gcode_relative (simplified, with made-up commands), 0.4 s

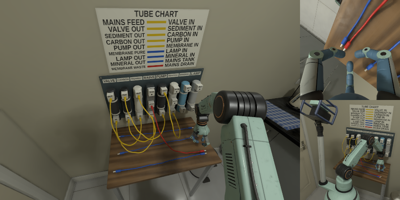R 449 -207 865, -30 -8 -95, 95 9 -31, 26, tips 0 -21 133, 18 11 133, -18 10 132. Base. Head -8 36. Camera 59 198 1547, 80 -11 -59, -14 -99 0

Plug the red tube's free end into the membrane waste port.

G91 G1 X-12.5 Y-4.9 Z-42.6 A0.9 B-11.7 C-0.6 S26.5
